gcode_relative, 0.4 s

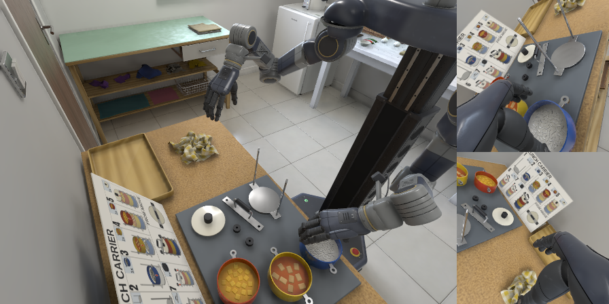R 441 -289 248, 0 0 -100, 90 44 0, 96, tips 15 -12 123, 21 106 124, 4 106 125, -13 107 122, -28 104 102. L 385 175 95, 3 -2 -100, -77 64 -4, 96, tips 15 12 123, 21 -106 124, 4 -106 125, -13 -107 122, -28 -104 102. Base. Camera 782 318 707, -37 -62 -69, -87 49 2

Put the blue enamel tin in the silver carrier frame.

T2 G91 G1 X0.1 Y0.3 Z-5.3
